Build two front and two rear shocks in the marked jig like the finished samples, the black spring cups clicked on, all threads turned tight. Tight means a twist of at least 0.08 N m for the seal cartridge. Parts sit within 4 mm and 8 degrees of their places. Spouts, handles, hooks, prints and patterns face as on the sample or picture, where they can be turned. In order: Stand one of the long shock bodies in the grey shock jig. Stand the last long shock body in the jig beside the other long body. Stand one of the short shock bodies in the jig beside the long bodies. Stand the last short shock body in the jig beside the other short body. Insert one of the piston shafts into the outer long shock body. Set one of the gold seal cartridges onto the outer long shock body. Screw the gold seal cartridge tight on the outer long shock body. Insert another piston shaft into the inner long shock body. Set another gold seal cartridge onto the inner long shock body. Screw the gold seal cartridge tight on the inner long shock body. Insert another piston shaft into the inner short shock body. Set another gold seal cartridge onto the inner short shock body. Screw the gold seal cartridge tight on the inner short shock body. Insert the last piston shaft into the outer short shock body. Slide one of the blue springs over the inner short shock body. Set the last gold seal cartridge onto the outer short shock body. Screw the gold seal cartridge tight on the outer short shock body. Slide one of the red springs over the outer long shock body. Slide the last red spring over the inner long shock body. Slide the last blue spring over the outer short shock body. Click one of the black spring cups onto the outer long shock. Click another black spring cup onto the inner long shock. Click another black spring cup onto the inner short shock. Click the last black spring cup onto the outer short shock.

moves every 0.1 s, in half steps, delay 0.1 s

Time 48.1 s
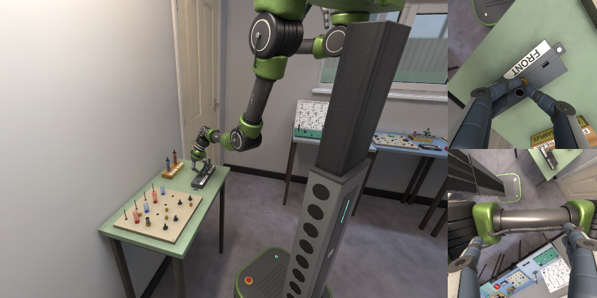C526 R599475527500600500437500578126t500425646i512574647m488574647e568497568 L468664511510599506411512455005t500511645i512490646m488488646e523582445

Lt500503500i500497500m500497500
L501490498t500504500i500496500m500497500
L501476498i500497500m500497500
L501450498t500503500m500498500
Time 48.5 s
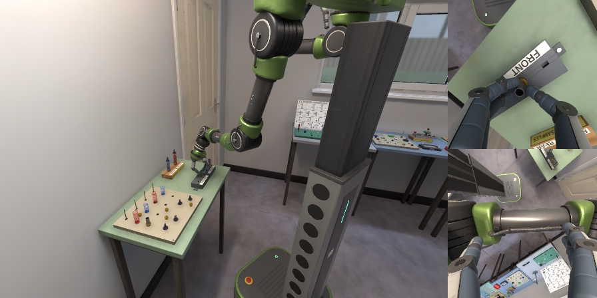C526 R599475527500600500437500578126t500425646i512574647m488574647e568497568 L468663511510599506412512455011t500514645i512487646m488485646e523582445

L499422498t500503500i500498500
L487418475
L467438435500502500500
L448468398
